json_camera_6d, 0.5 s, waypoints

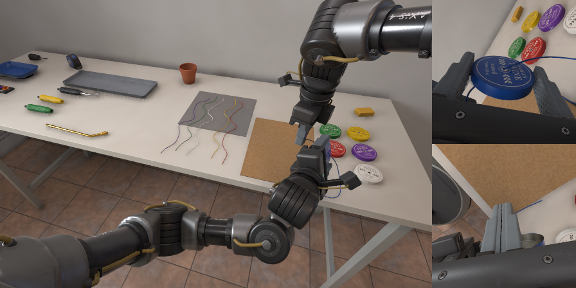R 218 -11 583, 1 73 68, 63 -54 57, 0. L 274 22 566, 62 -43 66, 24 90 36, 69. Camera 515, 0 -73 -69
{"right": {"position": [0.218, -0.011, 0.583], "rotation": [-0.779, -0.422, 0.463, 0.627, -0.536, 0.566], "gripper": 0.000}, "left": {"position": [0.274, 0.022, 0.566], "rotation": [0.749, 0.068, -0.659, 0.239, 0.900, 0.365], "gripper": 0.069}}

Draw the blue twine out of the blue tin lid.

{"right": {"position": [0.187, -0.076, 0.571], "rotation": [-0.724, -0.615, 0.311, 0.673, -0.532, 0.515], "gripper": 0.000}, "left": {"position": [0.274, 0.021, 0.565], "rotation": [0.777, 0.205, -0.595, 0.123, 0.877, 0.464], "gripper": 0.060}}
